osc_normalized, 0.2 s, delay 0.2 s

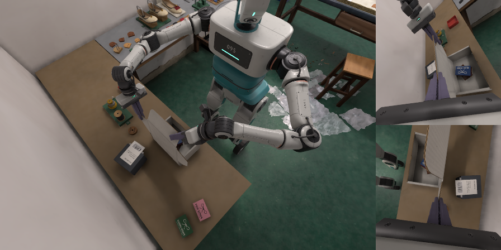R 603 -162 185, 9 19 -98, 100 0 9, 2. L 580 70 259, 41 -65 -65, -84 0 -54, 2. Base. Camera 738 379 990, -29 -37 -88, -72 69 -5

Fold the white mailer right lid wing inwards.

[0.000, 0.000, 0.000, 0.000, 0.000, 0.000, 1.00, -0.022, -0.002, -0.026, 0.003, -0.218, 0.013, 1.00, 0.000, 0.000, 0.000]
